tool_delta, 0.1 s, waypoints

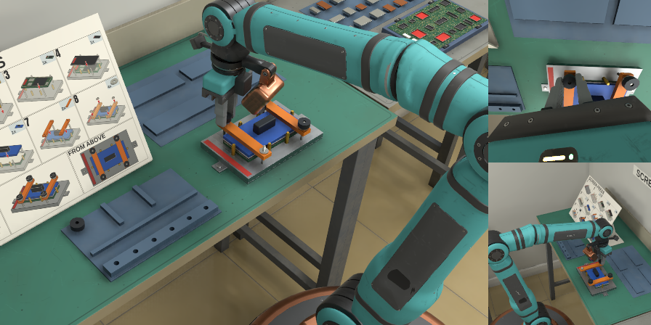R 22 922 1122, 0 100 0, 52 0 86, 23. Camera 984, 4 68 73, 100 -6 0

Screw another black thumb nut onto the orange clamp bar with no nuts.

R500500499500500478510
